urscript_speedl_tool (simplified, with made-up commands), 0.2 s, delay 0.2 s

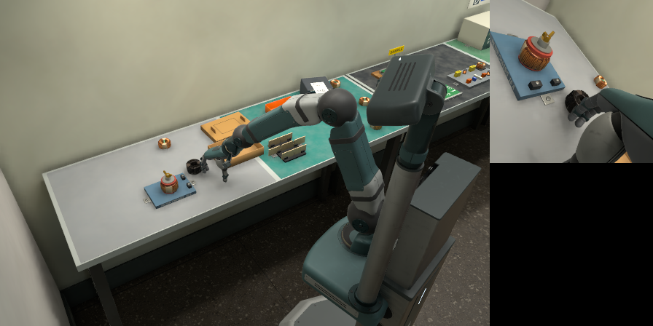R -102 1018 1146, -1 100 0, -82 -1 57, 72, tips 15 3 124, 22 90 125, 4 90 125. Base. Camera 1868, 0 64 76, 100 0 0

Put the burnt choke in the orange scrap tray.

speedl(in_tool([0.001, 0.058, -0.138, 0.00, 0.00, 0.00]), a=5)
rq_move(65)
set_thumb([0.000, 0.000, 0.000])
set_index([0.000, 0.000, 0.000])
set_middle([0.000, 0.000, 0.000])
set_base([0.000, 0.000, 0.00])
